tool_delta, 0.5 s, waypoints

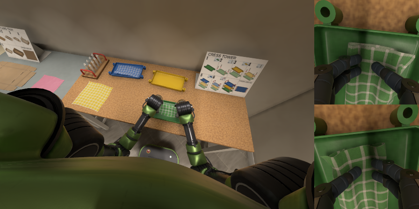R 165 752 316, 0 100 -1, -24 -1 -97, 16, tips 0 -17 145, 12 16 147, -12 15 146. L 1 752 355, 0 100 -1, 22 1 98, 16, tips 0 17 145, 12 -16 147, -12 -16 147. Base. Camera 775, 0 89 46, 100 0 0

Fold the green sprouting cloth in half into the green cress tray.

R500495501500500500501t500499500i500500500m500500500 L500506500500500500501t500500500i500501500m500500500 B500500500
